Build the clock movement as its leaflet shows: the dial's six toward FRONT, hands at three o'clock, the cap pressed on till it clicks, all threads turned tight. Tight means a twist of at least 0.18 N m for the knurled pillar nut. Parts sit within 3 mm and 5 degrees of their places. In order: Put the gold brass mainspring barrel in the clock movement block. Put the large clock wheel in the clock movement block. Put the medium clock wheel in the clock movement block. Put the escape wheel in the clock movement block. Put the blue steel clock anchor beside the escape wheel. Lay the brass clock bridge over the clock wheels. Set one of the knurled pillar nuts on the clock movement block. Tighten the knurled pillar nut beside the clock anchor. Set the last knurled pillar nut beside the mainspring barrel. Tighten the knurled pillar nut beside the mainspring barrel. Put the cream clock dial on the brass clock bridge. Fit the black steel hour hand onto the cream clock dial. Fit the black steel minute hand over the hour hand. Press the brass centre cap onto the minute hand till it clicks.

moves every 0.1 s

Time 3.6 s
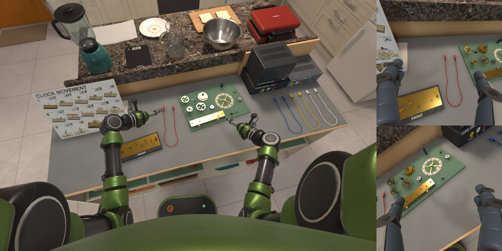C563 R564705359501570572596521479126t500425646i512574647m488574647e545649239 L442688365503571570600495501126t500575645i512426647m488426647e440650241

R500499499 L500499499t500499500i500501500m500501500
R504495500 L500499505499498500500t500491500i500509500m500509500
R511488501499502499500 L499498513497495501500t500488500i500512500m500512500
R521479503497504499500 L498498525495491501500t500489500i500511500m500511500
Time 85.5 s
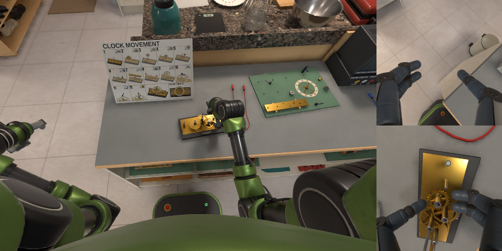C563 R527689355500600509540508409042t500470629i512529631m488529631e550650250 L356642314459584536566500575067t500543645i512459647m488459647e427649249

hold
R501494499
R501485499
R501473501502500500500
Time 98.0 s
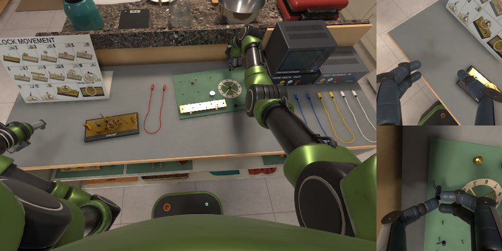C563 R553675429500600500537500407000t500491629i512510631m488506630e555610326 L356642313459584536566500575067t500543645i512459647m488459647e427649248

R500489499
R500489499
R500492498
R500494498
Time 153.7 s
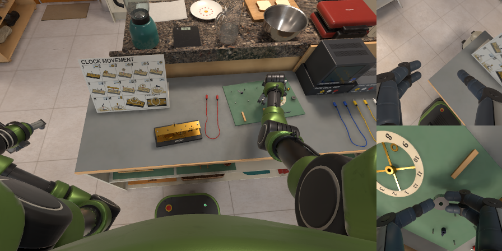C563 R604711398500600500441500419015t500484628i512517630m488516630e568631304 L356642313459584536566500575067t500543645i512459647m488459647e427650248

R500471498e500477500 L500472499e497476502
R500469498e500475499 L500469498e496474502
R500471498e500474500 L501471498e498474501
R500472499t500504499i500495498m500494498e500473502 L501473498e499474501
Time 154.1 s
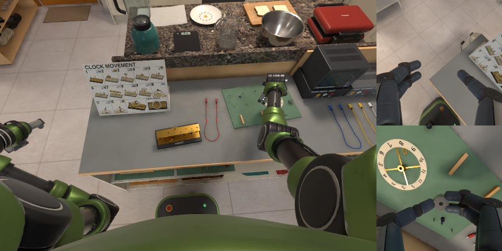C563 R604709398500600500441500419015t500484628i512517630m488516630e568631304 L356640313459584536566500575067t500543645i512459647m488459647e426649249

R500474499e500473502 L500475499e500474500
R500474499e500473502 L500475499e500474500
R500473499e500473502 L500474499e500474500
R500476499e501472503 L500477499e502475499
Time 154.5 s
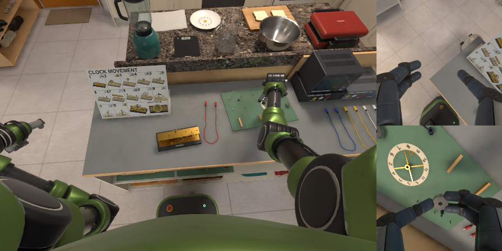C563 R604709397500600500441500419015t500483629i512516630m488515630e568632304 L356640313459584536566500575067t500543645i512459647m488459647e426650249

R500483499e501474504 L500483499e504478498
R500491499
hold
hold
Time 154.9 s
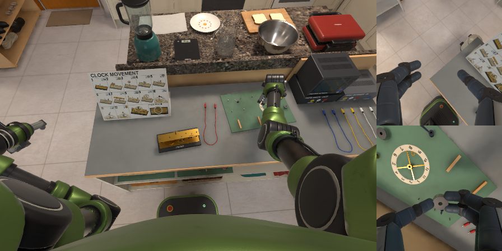C563 R604711398500600500441500419015t500483629i512516630m488515630e568630305 L356642313459584536566500575067t500543645i512459647m488459647e427649248

hold
R497495497504497499500
R492492495507494498500 L500499498
R480492488511491497500
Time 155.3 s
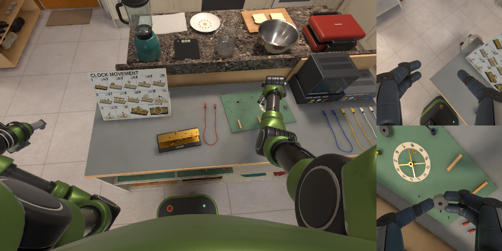C563 R603710397501600504444503417015t500483629i512516630m488515630e566633300 L356642313459584536566500575067t500543645i512459647m488459647e427649248

R466494482514489497500
R452499474516488497500
R443502471516487496500
R438504469514487497500
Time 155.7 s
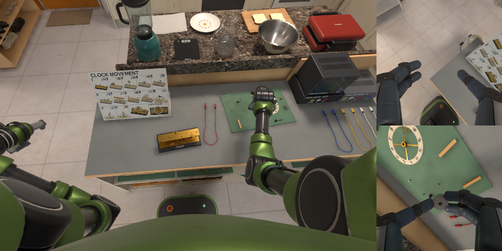C563 R585709389504597524459523412015t500483629i512516630m488515630e558645280 L356642313459584536566500575067t500543645i512459647m488459647e427649249

R436505469512487497500
R436507469510486498500
R436507469507486498500
R437507469504486499500t500506497
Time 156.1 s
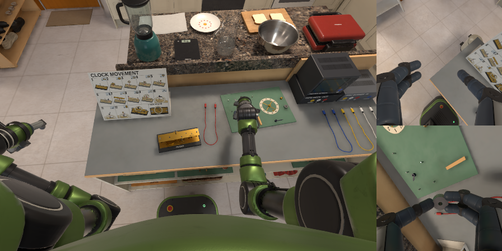C563 R563712379503594535475534410015t500483629i512516630m488515630e551649261 L356642314459584536566500575067t500543645i512459647m488459647e427649249

R437507470501487499500
R437508470498487499500
R437508470495486499500
R437508471492486499500
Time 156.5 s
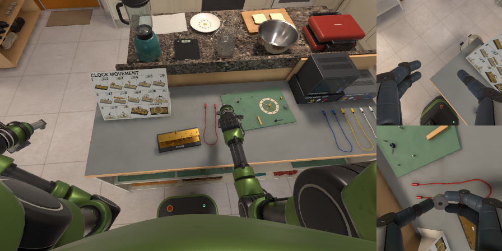C563 R540714369499595532491532406015t500484629i512516630m488515630e550650251 L356642314459584536566500575067t500543645i512459647m488459647e427649249

R437507472490486499500
R438509473487487498500
R441511474485487498500
R448514478484487497500
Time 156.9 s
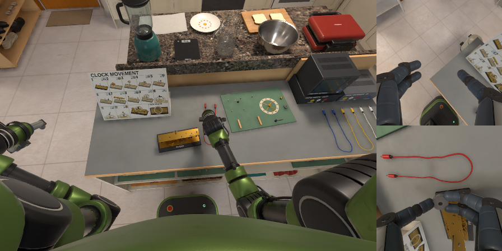C563 R518718359498598517507517402015t500484629i512516630m488515630e549650252 L356642314459584536566500575067t500543645i512459647m488459647e427649249

R458516484484488497500
R472517490486490497500
R485514495489492498500
R494508498
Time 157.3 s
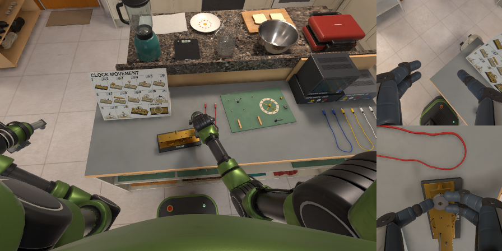C563 R509724356501600501519501402015t500484629i512516630m488515630e546649260 L356642314459584536566500575067t500543645i512459647m488459647e427649249

R499503499
hold
hold
hold
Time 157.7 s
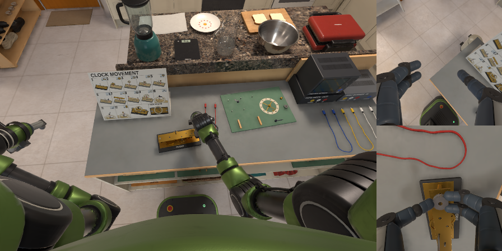C563 R508724356500600500520500402015t500484629i512516630m488515630e545649261 L356642314459584536566500575067t500543645i512459647m488459647e427649249

hold
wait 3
R502499499
hold
hold
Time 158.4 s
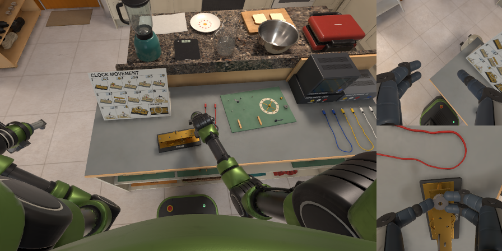C563 R509724356500600500520500402015t500484629i512516630m488515630e545649261 L356642314459584536566500575067t500543645i512459647m488459647e427649249

hold
R500501499
hold
R500503499
R500504499
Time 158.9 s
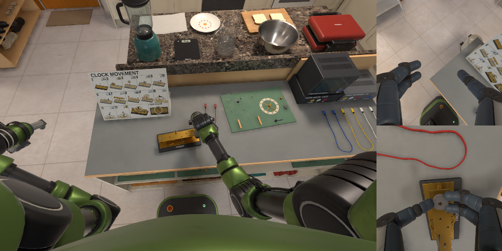C563 R508725356500600500520500402015t500484629i512516630m488515630e545649261 L356642314459584536566500575067t500543645i512459647m488459647e427649249

R500505499
R500504499500500501500
R501503499
hold
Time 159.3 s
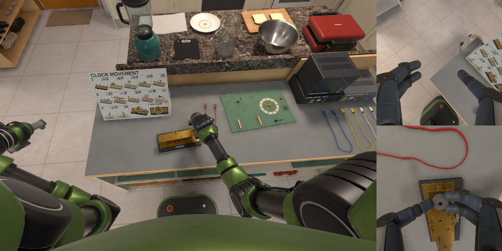C563 R508727356500600500520500402015t500484629i512516630m488515630e545649261 L356642314459584536566500575067t500543645i512459647m488459647e427649249

R501501499
R501500499
hold
hold
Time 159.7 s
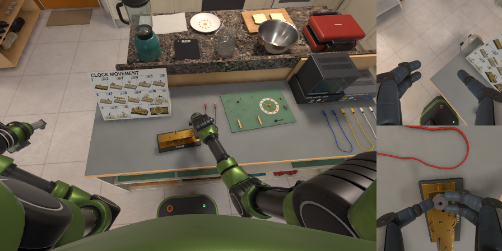C563 R508727356500600500520500402015t500483629i512516630m488515630e545649261 L356642314459584536566500575067t500543645i512459647m488459647e427649249

R501499499500503500500t500508496m500495497
R501499498500518500500t500512493i500492496m500491495
R502500498500534500500
R502500498500548500500t500513492i500491496m500490495
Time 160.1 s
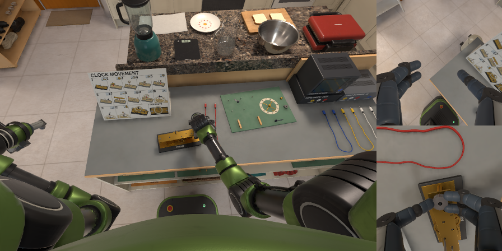C563 R508727356500600500501500400014t500484629i512515630m488514630e544649262 L356642313459584536566500575067t500543645i512459647m488459647e427649249

R502500498500557500500
R502500498500562499500
R502500498500564499500
R502500497500565499500
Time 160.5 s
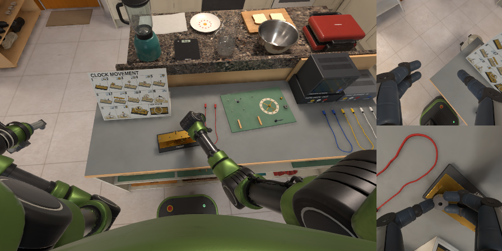C563 R509728356499600499435499424013t500484629i512515630m488514630e538647270 L356642313459584536566500575067t500543645i512459647m488459647e427649249

R502500497500565499500
R502500497500565499500
R501500497500565499500
R501500497499564499500
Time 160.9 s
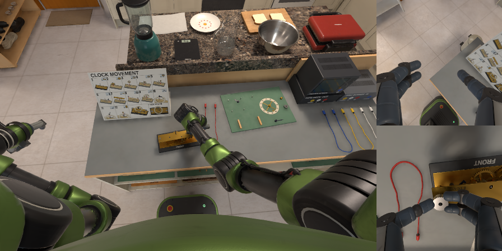C563 R509728355499600501400499493013t500484628i512515629m488514630e532642282 L356642313459584536566500575067t500543645i512459647m488459647e427649249

R501500497499564500500
R501500497499564500500
R501500497499564500500
R500500497498564500500
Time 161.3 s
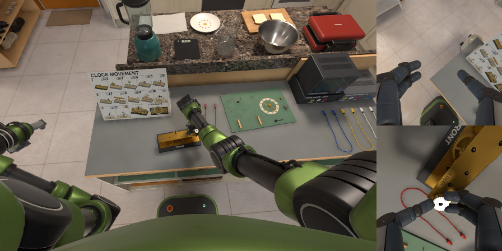C563 R509728355500600501425499566013t500484628i512515629m488514630e529636294 L356642313459584536566500575067t500543645i512459647m488459647e427649249

R500500497499564500500
R500500498499564500500
R500500498499564501500
R500500498500564501500
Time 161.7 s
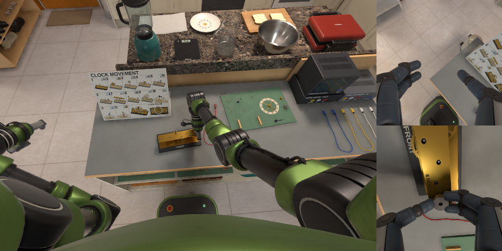C563 R508728355501600500494500600013t500485628i512515629m488515630e533635298 L356642313459584536566500575067t500543645i512459647m488459647e427649248

R500500499500564501500
R500500499500565501500
R500500499500565501500
R500500499501565501500
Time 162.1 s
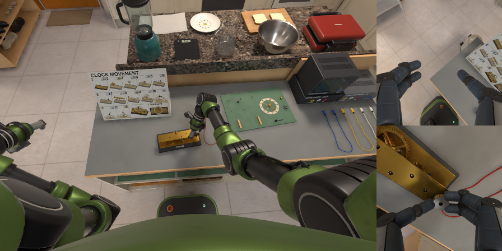C563 R508728355501600500566500575013t500485628i512515630m488515630e540640290 L356642313459584536566500575067t500543645i512459647m488459647e427649248

R500500500501564501500
R501500500501564501500
R501500500501565501500
R501500500501565501500
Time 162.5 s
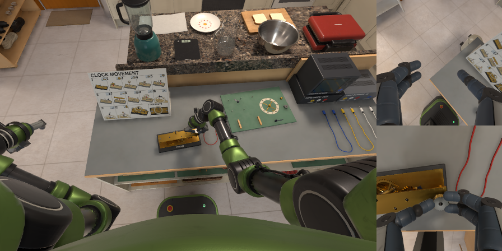C563 R508728355501600499599499516013t500485628i512515630m488514630e544646276 L356642313459584536566500575067t500543645i512459647m488459647e427649249

R502500500502565501500
R501500500502552501500
R501499499503531501500
R501499499502513500500
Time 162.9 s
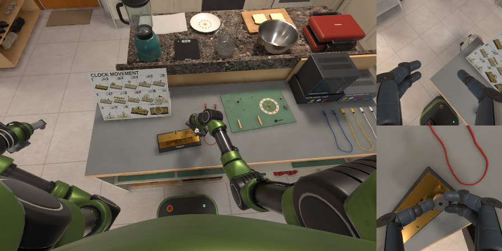C563 R508728356500600499583500445013t500485628i512515630m488514630e545648266 L356642314459584536566500575067t500543645i512459647m488459647e427649249

hold
hold
hold
Rt500506497i500495498m500495498
R501500499t500499500i500499500m500499500
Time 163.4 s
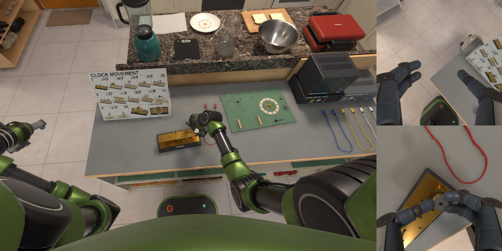C563 R508728355500600499581500442014t500484629i512515630m488514630e545649265 L356642313459584536566500575067t500543645i512459647m488459647e427649249

Rt500499500i500501500m500501500
Rt500498500i500503500m500503500
Rt500497500i500504500m500504500
Rt500495500i500506500m500506500
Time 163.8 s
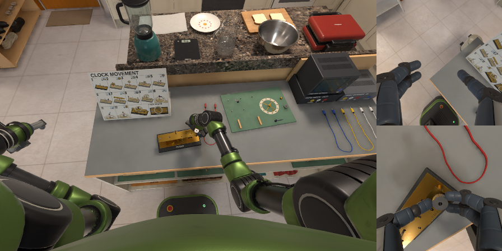C563 R508728355500600499581500442020t500481629i512518630m488518630e545649266 L356642314459584536566500575067t500543645i512459647m488459647e427649249

Rt500495500i500506500
hold
Ri500501501m500502501
hold
R501499499500488500500
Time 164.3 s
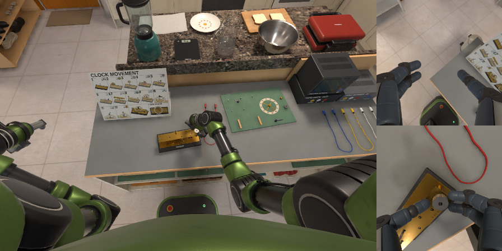C563 R508728356500600500581500442029t500476629i512523630m488522631e545649265 L356642314459584536566500575067t500543645i512459647m488459647e427649249

R501500499500468500500
R501500499500450500500t500500501
R501501499500440500500
R500500500500437501500
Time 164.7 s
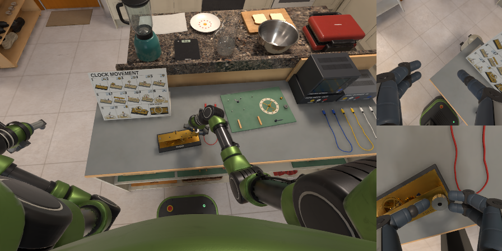C563 R508728355501600500599499489029t500476630i512522631m488522631e544647273 L356642314459584536566500575067t500543645i512459647m488459647e427649249

R500499499500437501500
R501499498499437501500
R501499498499437500500
R501499498499437500500
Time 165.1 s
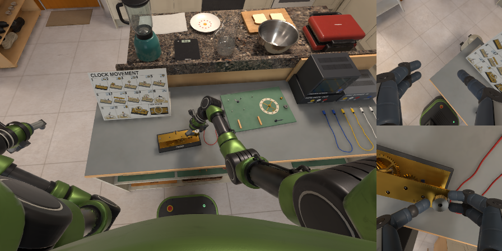C563 R508728355500600501579500562029t500476630i512522631m488522631e541642287 L356642314459584536566500575067t500543645i512459647m488459647e427649249

R501499498499437499500
R501499498499437499500
R502499498499437499500
R501499498499437499500
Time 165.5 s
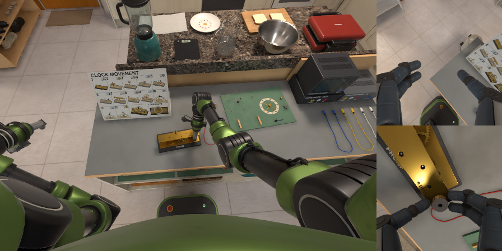C563 R508728355500600501513499599029t500477630i512522631m488522631e535635297 L356642313459584536566500575067t500543645i512459647m488459647e427649248

R501499499500437499500
R501499499500437500500
R502499499500437500500
R502499498500437499500
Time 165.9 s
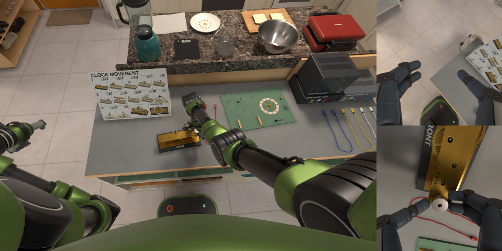C563 R509728355499600500447499585029t500476630i512522631m488522631e529634297 L356642313459584536566500575067t500543645i512459647m488459647e427649248

R501499499500437499500
R501499499500437499500
R501499500501437499500
R501499500501437500500
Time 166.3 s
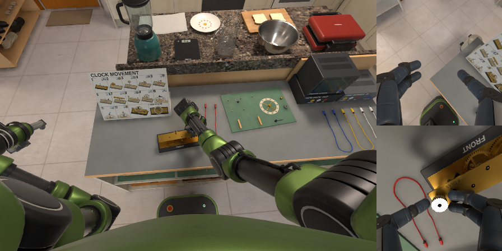C563 R509728355499600499401500514029t500476630i512522631m488522631e530640287 L356642313459584536566500575067t500543645i512459647m488459647e427649249

R501499499501437500500
R501499499501437500500
R501500499501437500500
R501500500501437500500
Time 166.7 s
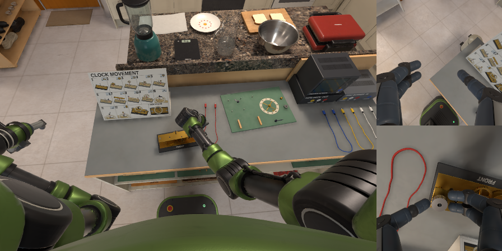C563 R509728355500600499420499441029t500476630i512522631m488522631e536646274 L356642314459584536566500575067t500543645i512459647m488459647e427649249

R501500500501437500500
R501499500501439501500
R500499500501443502500
R500499500501450502500
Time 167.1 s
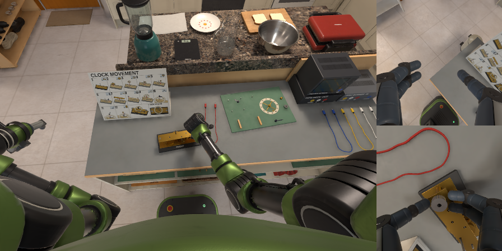C563 R508728356501600498482498402029t500476630i512522631m488522631e542648265 L356642314459584536566500575067t500543645i512459647m488459647e427649249

R500499500502467501500
hold
hold
hold
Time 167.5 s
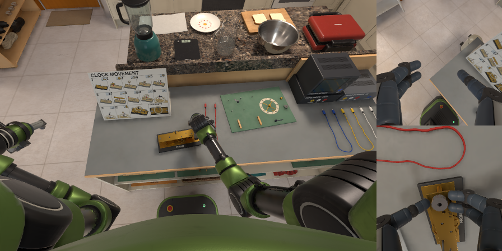C563 R508728356501600500511500401029t500476630i512522631m488522631e544649262 L356642314459584536566500575067t500543645i512459647m488459647e427649249

R501500499500500501500
hold
hold
Rt500505500i500495500m500495500
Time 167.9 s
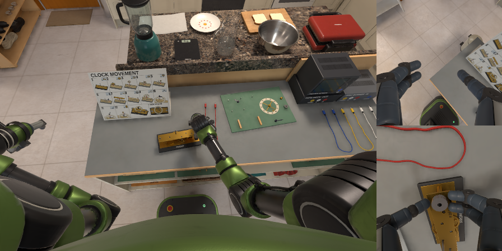C563 R508728356500600500511500401029t500476630i512522631m488522631e544649262 L356642314459584536566500575067t500543645i512459647m488459647e427649249

hold
Rt500506500i500495500m500495500
Rt500506500i500495500m500495500
Rt500500499i500495500m500495500
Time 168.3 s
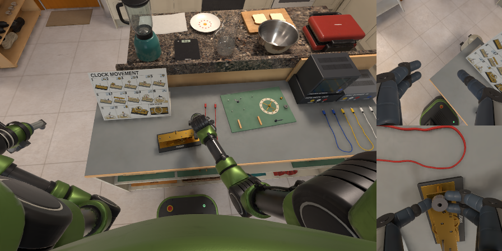C563 R508728356500600500511500401018t500482630i512517631m488517631e544649262 L356642314459584536566500575067t500543645i512459647m488459647e427649249

R501499499i500499500m500495500
Rt500504498i500498499m500498499
Rt500511495i500495497m500496497
Rt500515492i500491495m500493495
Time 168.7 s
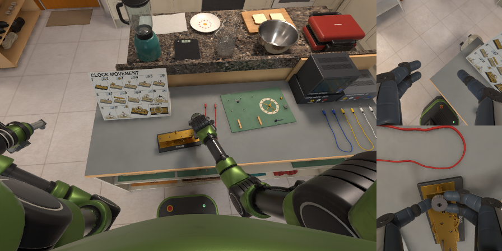C563 R508728356500600500511500401016t500482630i512516631m488515631e544649262 L356642314459584536566500575067t500543645i512459647m488459647e427649249

Rt500511494i500493496m500494496
R501499498500504500500t500511494i500492496m500493496
R501499498500521500500t500511494m500492496
R501499498500538500500t500513492i500491495m500491495
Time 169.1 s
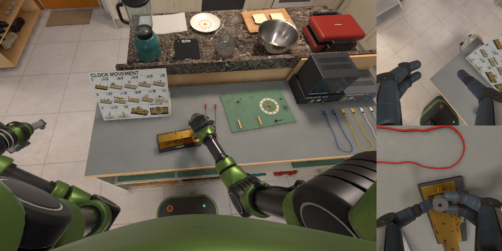C563 R508728356500600500508500400014t500484629i512515630m488515630e544649262 L356642313459584536566500575067t500543645i512459647m488459647e427649248

R501499498500552500500
R501499498500559500500
R501498498501563499500
R501498498501564499500
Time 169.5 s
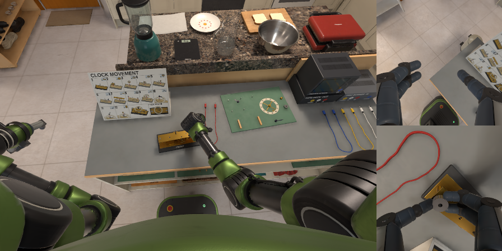C563 R508729355499600499440499420014t500484629i512515630m488514630e539647269 L356642313459584536566500575067t500543645i512459647m488459647e427649248

R501498498500564499500
R501498498500564499500
R501498498499564499500
R501498498499564499500
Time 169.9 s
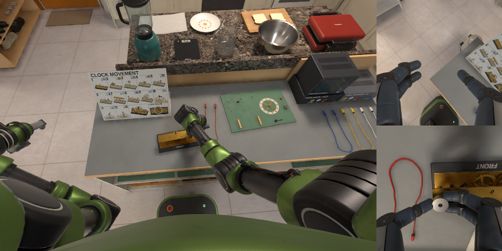C563 R509729355499600500403499475014t500484629i512515630m488514630e532642282 L356642313459584536566500575067t500543645i512459647m488459647e427649248

R500498498499564499500
R500498498499564499500
R500498498499564500500
R500498498499563500500
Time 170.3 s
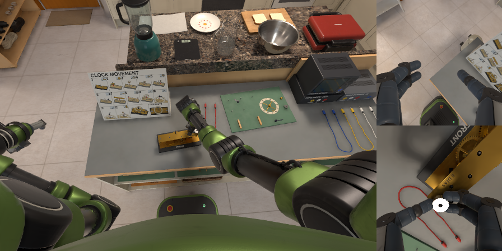C563 R509729355499600501419499559013t500484628i512515630m488514630e528636294 L356642313459584536566500575067t500543645i512459647m488459647e427649248

R500498498499563500500
R500498498499564500500
R500498499499564500500
R500498499499563501500
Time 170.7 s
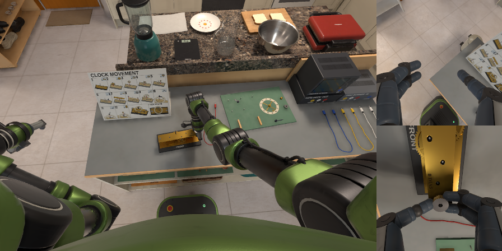C563 R508729355500600501484499599013t500484628i512515630m488514630e532634299 L356642313459584536566500575067t500543645i512459647m488459647e427649248

R500498499499563501500
R500498499500563501500
R500498499500563501500
R500498500500563501500
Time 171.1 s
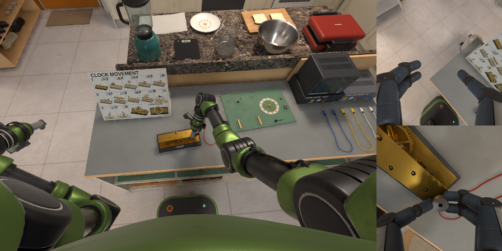C563 R508729355500600501558499582013t500484628i512515630m488514630e539639292 L356642313459584536566500575067t500543645i512459647m488459647e427649248

R500498500500563501500
R501498500500563501500
R501498500500563501500t500512494m500490495
R501498500500563501500
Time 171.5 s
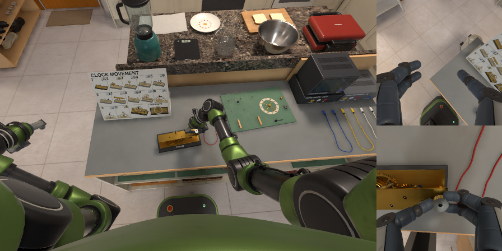C563 R508729355500600500596500527014t500484628i512515630m488514630e543645278 L356642313459584536566500575067t500543645i512459647m488459647e427649249

R501498499500563500500
R501498499501562500500
R501498499501545501500
R501498499502524501500
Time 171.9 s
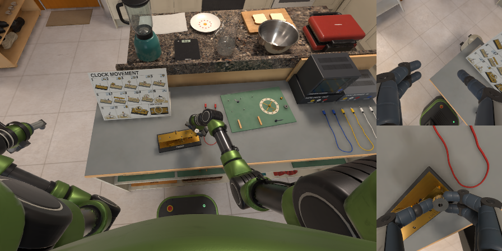C563 R508729355501600499588499453014t500484629i512515630m488514630e545648267 L356642314459584536566500575067t500543645i512459647m488459647e427649249

R501498499
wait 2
R501498499500500500500
hold
Rt500508496i500494497m500494497
Rt500501500i500499500m500499500
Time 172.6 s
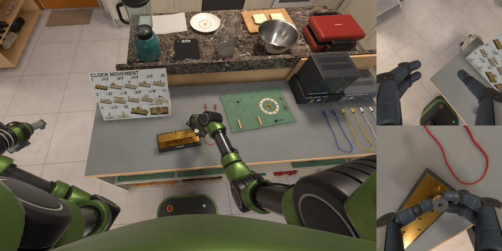C563 R508729355500600500581500442014t500484629i512515630m488514630e546649265 L356642313459584536566500575067t500543645i512459647m488459647e427649249

Rt500499500i500501500m500501500
Rt500498500i500502500m500502500
Rt500497499i500503499m500503499
Rt500495499i500505499m500506499
